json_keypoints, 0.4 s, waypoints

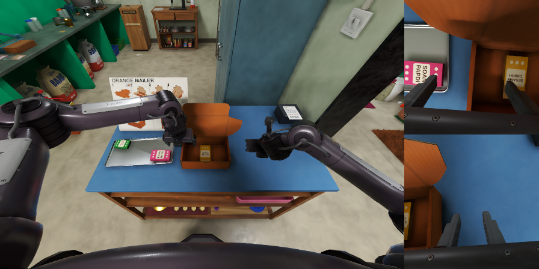R 510 -227 950, 60 -3 -80, -3 -100 2, 35. L 542 95 916, 27 0 -96, -1 -100 0, 110. Base. Head 0 50. Camera 134 -1 1475, 64 0 -77, 0 -100 0
{"right": {"points": [437.9, -223.9, 1045.7, 510.5, -200.0, 949.2, 509.1, -254.8, 950.1]}, "left": {"points": [509.6, 94.6, 1031.2, 541.8, 29.8, 915.5, 543.2, 159.8, 916.1]}, "base": [0.0, 0.0, 0.000], "head": [-0.001, 0.872]}

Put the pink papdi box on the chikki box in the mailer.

{"right": {"points": [437.5, -223.3, 1046.0, 510.1, -199.4, 949.5, 508.7, -254.2, 950.4]}, "left": {"points": [505.2, 217.2, 1016.3, 541.4, 152.3, 901.8, 543.0, 282.3, 902.5]}, "base": [0.0, -0.1, 0.000]}
